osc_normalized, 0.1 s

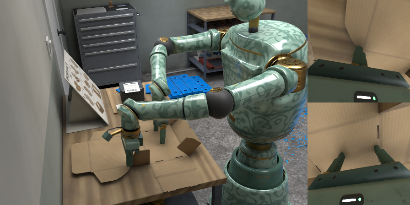R 500 17 15, 6 0 -100, 0 -100 0, 90. L 659 186 34, 12 0 -99, -1 -100 0, 0. Base. Camera 758 1082 736, -20 -87 -46, -97 25 -6

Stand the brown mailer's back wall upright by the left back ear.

[0.000, 0.000, 0.000, 0.000, 0.000, 0.000, -0.64, -0.017, -0.001, 0.033, -0.001, -0.016, -0.005, 1.00, 0.000, 0.000, 0.000]
